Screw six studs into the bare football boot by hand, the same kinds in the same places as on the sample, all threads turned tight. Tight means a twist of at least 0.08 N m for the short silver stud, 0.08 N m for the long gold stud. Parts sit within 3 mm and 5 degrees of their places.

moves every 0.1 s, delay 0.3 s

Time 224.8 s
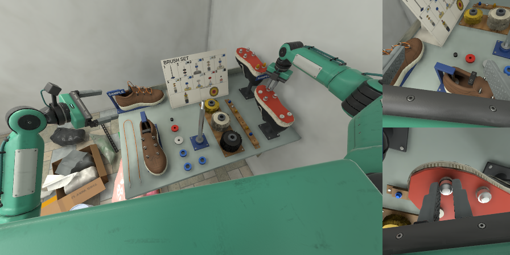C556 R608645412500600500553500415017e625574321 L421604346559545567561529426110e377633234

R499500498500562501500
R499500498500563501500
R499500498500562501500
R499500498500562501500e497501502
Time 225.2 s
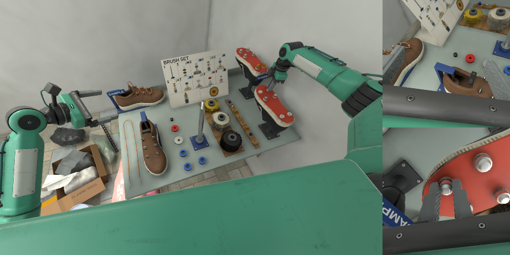C556 R608645412500600500467500405017e625575321 L421604346559545567561529426110e377633234

R499500498500562501500
R499500498500563501500
R499500498500563501500
R499500498500562501500e497502502
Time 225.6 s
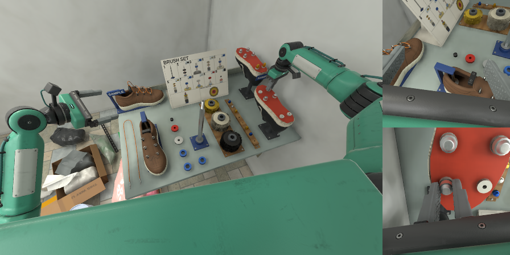C556 R608645412500600500406500466017e624576321 L421604346559545567561529426110e377633234

R499500499500562501500
R499499499500562501500
R499499499501562501500
R499499499501563501500e498502500
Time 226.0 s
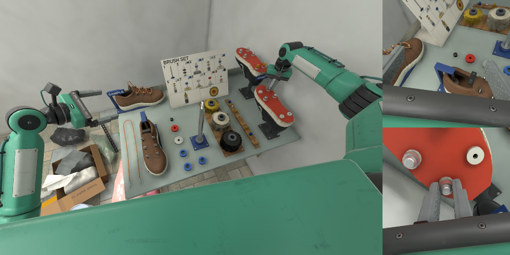C556 R608645412500600500415500553017e624577321 L421604346559545567561529426110e377633234

R500499499501563501500
R500498499501562501500
R500497499501562501500
R500496499501562501500e499500500
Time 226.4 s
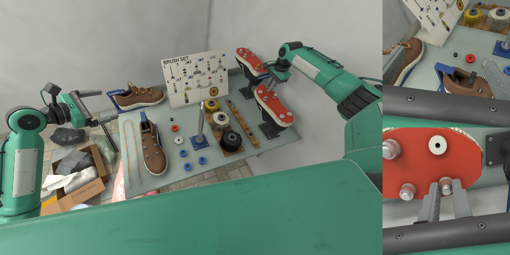C556 R608645412501600500489501599017e624578321 L421604346559545567561529426110e377633234

R500496499502562501500
R500496499501558501500
R500496499501538500500
hold
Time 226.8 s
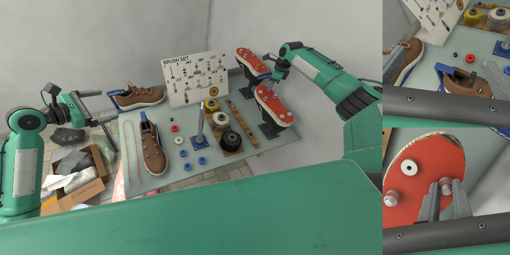C556 R608645412500600500570500571017e624579320 L421604346559545567561529426110e377633234

hold
hold
R500496499500500500510
hold
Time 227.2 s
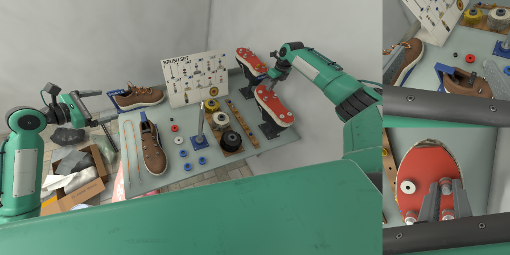C556 R608645412500600500590500544017e624580320 L421604346559545567561529426110e377633234

hold
hold
R499500499500487499500
R499501498500463499500
R499501498500445499500e499496501
